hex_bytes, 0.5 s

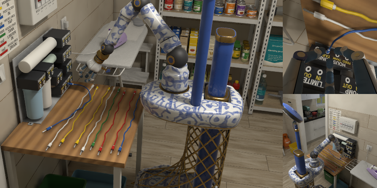R -290 982 1969, -54 83 16, -35 -5 -93, 24, tips 0 -20 147, 17 10 147, -18 10 146. Base. Camera 1075, 2 48 88, 100 -4 0

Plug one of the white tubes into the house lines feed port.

85678A7B995894DC0CD3D800800800800800800800800800800800800
